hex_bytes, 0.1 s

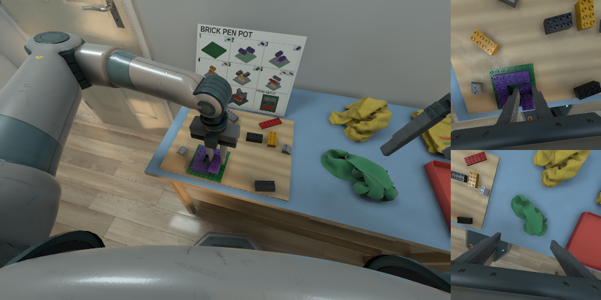R 439 331 215, 0 100 0, 100 0 -7, 128. L -29 510 301, 0 100 0, 96 0 -28, 30. Camera 568, 0 84 55, 100 0 0

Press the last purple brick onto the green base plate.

80080080080080080000080780582F800800800D67
